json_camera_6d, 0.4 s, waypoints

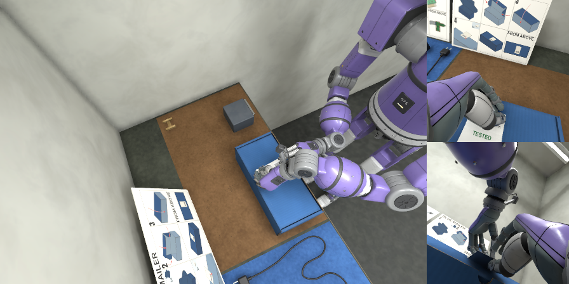R 273 87 902, -79 54 29, -50 -30 -81, 18, tips 15 28 124, 22 61 125, 4 61 125, -12 58 121. L 177 113 906, -17 -17 97, 53 -84 -5, 5, tips 15 -37 124, 21 -57 125, 4 -58 125, -13 -56 121. Base. Camera 1020, -10 -45 -89
{"right": {"position": [0.273, 0.087, 0.902], "rotation": [0.351, 0.788, -0.506, -0.500, -0.298, -0.813], "gripper": 0.018, "thumb": [0.015, 0.028, 0.124], "index": [0.022, 0.061, 0.125], "middle": [0.004, 0.061, 0.125], "ring": [-0.012, 0.058, 0.121]}, "left": {"position": [0.177, 0.113, 0.906], "rotation": [-0.828, -0.509, -0.237, 0.534, -0.844, -0.049], "gripper": 0.005, "thumb": [0.015, -0.037, 0.124], "index": [0.021, -0.057, 0.125], "middle": [0.004, -0.058, 0.125], "ring": [-0.013, -0.056, 0.121]}, "base": [0.000, 0.000, 0.000]}

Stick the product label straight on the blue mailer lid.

{"right": {"position": [0.278, 0.085, 0.902], "rotation": [0.351, 0.788, -0.506, -0.500, -0.299, -0.813], "gripper": 0.020, "thumb": [0.015, 0.028, 0.124], "index": [0.022, 0.062, 0.125], "middle": [0.004, 0.062, 0.125], "ring": [-0.012, 0.063, 0.122]}, "left": {"position": [0.179, 0.115, 0.909], "rotation": [-0.829, -0.507, -0.237, 0.532, -0.845, -0.053], "gripper": 0.005, "thumb": [0.015, -0.037, 0.124], "index": [0.021, -0.057, 0.125], "middle": [0.004, -0.057, 0.125], "ring": [-0.015, -0.068, 0.124]}, "base": [0.000, 0.000, 0.000]}
